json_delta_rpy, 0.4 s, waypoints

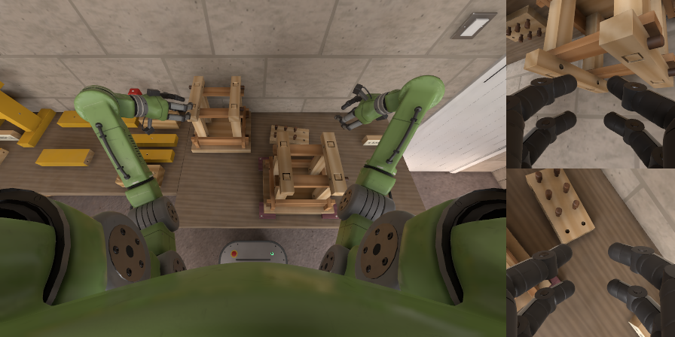R 582 -340 291, 50 25 -83, 76 -58 28, 30, tips 18 -23 147, 18 23 147, -18 23 147, -18 -23 147. L 582 241 332, 60 -51 -62, 62 79 -4, 25, tips 18 21 146, 18 -20 146, -18 -20 146, -18 21 146. Base. Head 0 63. Camera 96 0 812, 45 0 -89, 0 -100 0

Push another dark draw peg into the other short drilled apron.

{"right": {"thumb": {"thumb_x": 0.0, "thumb_y": -0.6, "thumb_z": 0.0}, "index": {"index_x": 0.0, "index_y": -0.1, "index_z": 0.1}, "middle": {"middle_x": 0.0, "middle_y": 0.3, "middle_z": 0.1}, "ring": {"ring_x": 0.0, "ring_y": -0.3, "ring_z": 0.1}}, "left": {"position": {"x": 30.3, "y": -164.2, "z": -19.3}, "rotation": {"roll": 1.7, "pitch": 0.5, "yaw": -4.1}, "grip": 0.21, "thumb": {"thumb_x": 0.0, "thumb_y": 0.4, "thumb_z": -0.4}, "index": {"index_x": 0.0, "index_y": -1.5, "index_z": 0.3}, "middle": {"middle_x": 0.0, "middle_y": -1.5, "middle_z": 0.3}, "ring": {"ring_x": 0.0, "ring_y": 1.4, "ring_z": 0.3}}, "base": {"forward": 0.0, "left": -0.2, "turn_left": 0.0}}
